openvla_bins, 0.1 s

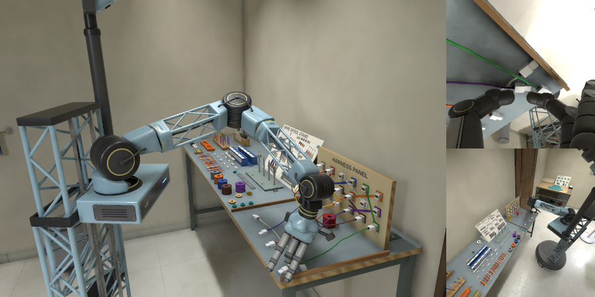R 238 374 1122, -19 91 37, -54 21 -81, 20, tips 0 -23 158, 30 123 159, 0 21 160, -30 125 157. Base. Camera 719, -4 -96 -29

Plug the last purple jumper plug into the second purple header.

128 132 130 128 128 128 34 128 128 128 128 128 128 128 128 128 128 128 128 128 128 128
